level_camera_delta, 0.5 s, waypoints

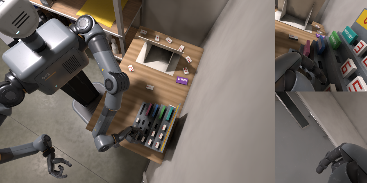R -394 1030 -130, 93 21 -29, -26 -14 -95, 23, tips 16 19 123, 26 74 125, 6 44 75, -13 40 67. L 13 1016 49, 81 49 -32, -28 -17 -95, 19, tips 16 -22 123, 26 -71 125, 6 -45 63, -14 -42 57. Base. Camera 1145, 0 95 31, 100 0 0

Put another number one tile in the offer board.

R500500500500500500501t500500500i500500500m500500500r500500500 L489497648506505511506t501504500i500496500m500501511r500502510 B500500500
